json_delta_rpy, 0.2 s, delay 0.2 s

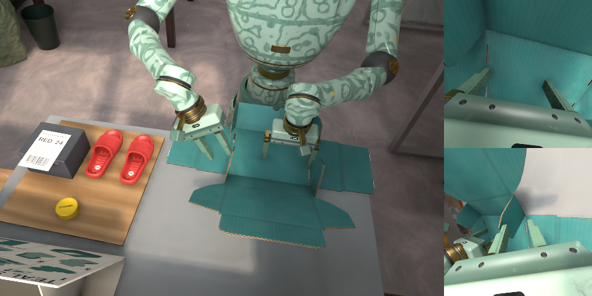R 569 -134 885, 13 50 -85, 7 -86 -50, 40. L 501 45 815, 0 0 -100, -2 -100 0, 110. Base. Camera 1115 -77 1557, -64 -6 -77, -14 99 4

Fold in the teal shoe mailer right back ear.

{"right": {"position": {"x": 0.9, "y": 11.3, "z": 9.4}, "rotation": {"roll": -10.8, "pitch": 4.6, "yaw": -0.9}}}
